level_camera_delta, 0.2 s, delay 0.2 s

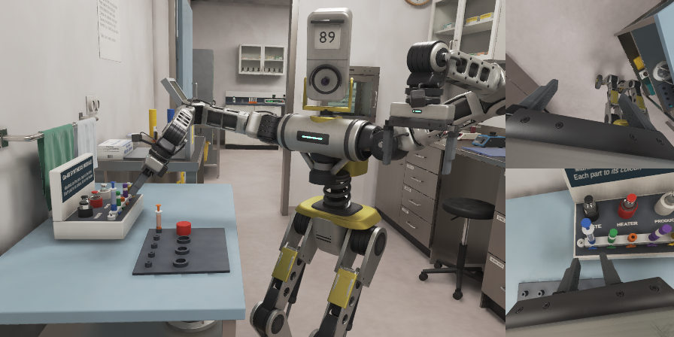R -351 324 1153, -57 81 -14, -23 0 97, 36. L 338 149 789, 0 100 0, -74 0 68, 110. Base. Camera 1268, 1 21 98, 100 -3 0

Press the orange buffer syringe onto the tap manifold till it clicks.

R568509499501489500500 L500500500 B500500500
